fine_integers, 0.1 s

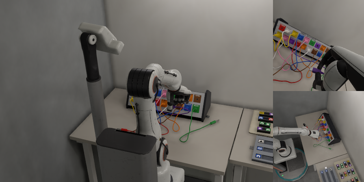R 509 46 179, 0 13 -99, 99 -15 -2, 2, tips 24 50 154, 26 81 157, 9 64 89, -15 61 80, -31 59 72. Base. Camera -960 -418 1178, 79 36 -50, 38 -92 -7
50870,4553,17897,-23041,-19866,-1211,177,2405,4963,15398,2559,8115,15687,948,6424,8867,-1471,6095,7969,-3121,5921,7236,0,0,0

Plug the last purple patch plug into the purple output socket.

51666,4958,18053,-24277,-18642,-1102,13,2633,6395,14753,2864,6583,14825,950,6360,8926,-1505,6142,7936,-3055,5914,7232,-5,-12,1
